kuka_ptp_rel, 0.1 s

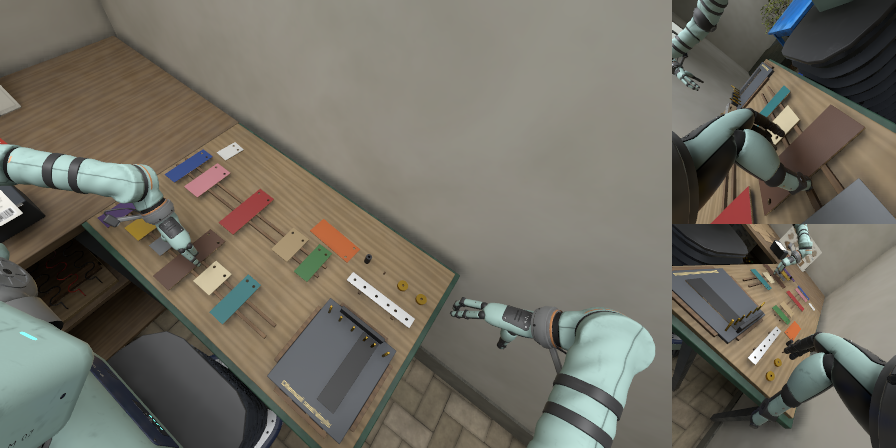R joints 75 69 -47 55 160 -121 -40, 554 -382 1026, 0 0 -100, 0 100 0, 81, tips 13 -10 103, 18 89 104, 3 90 105. L joints 27 87 -31 133 123 -62 -32, 317 226 895, 0 -2 -100, 0 100 -2, 44, tips 13 0 105, 12 -78 106, 5 -36 62. Torso joints 224. Base. Camera 240 -190 1599, 47 24 -85, 61 -79 11

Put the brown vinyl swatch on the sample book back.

L: PTP_REL {A1 -0.36, A2 -0.66, A3 -0.49, A4 -0.17, A5 -1.10, A6 0.23, A7 -0.05}
L: GRIP(43.9)
